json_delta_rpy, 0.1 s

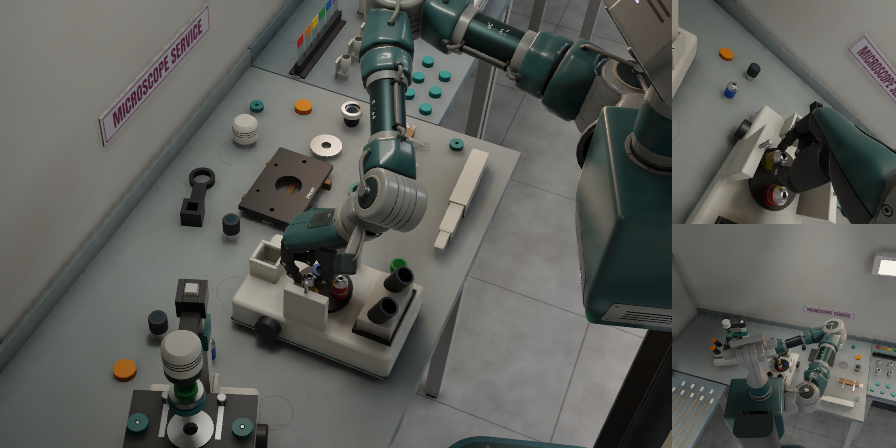R 455 -25 105, -2 -1 -100, 95 -30 -1, 7, tips 14 31 124, 17 62 125, 7 45 69, -10 42 62, -22 40 56. Base. Camera 385 862 1186, 3 -68 -73, -99 -9 5

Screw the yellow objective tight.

{"arm": {"grip": 0.13, "thumb": {"thumb_x": 0.5, "thumb_y": -2.4, "thumb_z": 0.5}, "index": {"index_x": -0.1, "index_y": 2.1, "index_z": 0.2}}}
